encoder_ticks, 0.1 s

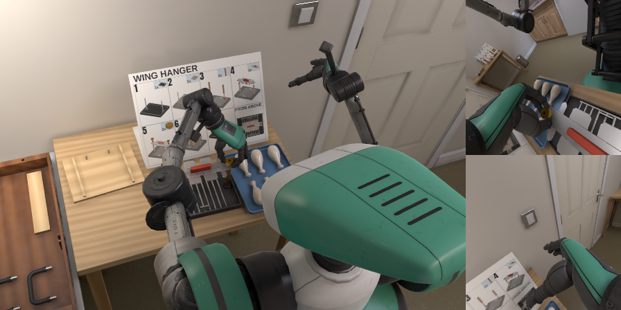R joints 36 28 -9 114 10 -87 89, 595 -272 340, 66 40 -64, 51 -86 0, 96, tips 15 -12 123, 21 106 124, 4 106 125, -13 107 122, -28 104 102. L joints 77 1 -74 36 105 -87 -93, 522 -38 129, 1 0 -100, 56 83 0, 17, tips 16 -30 124, 24 -62 125, 6 -61 124, -10 -43 56, -22 -42 51. Torso joints 359. Base. Camera -262 341 1166, 59 -29 -76, -36 -93 8
2454,2366,1951,3340,2166,1055,3064,96,15,-12,123,21,106,124,4,106,125,-13,107,122,-28,104,102,2920,2058,1206,2456,3248,1054,990,17,16,-30,124,24,-62,125,6,-61,124,-10,-43,56,-22,-42,51,359,0,0,2048

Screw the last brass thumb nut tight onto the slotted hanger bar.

2454,2366,1951,3340,2165,1054,3065,96,15,-12,123,21,106,124,4,106,125,-13,107,122,-28,104,102,2911,2112,1190,2551,3259,1115,1086,18,16,-29,124,24,-63,125,6,-61,124,-10,-43,56,-21,-41,52,359,0,0,2048
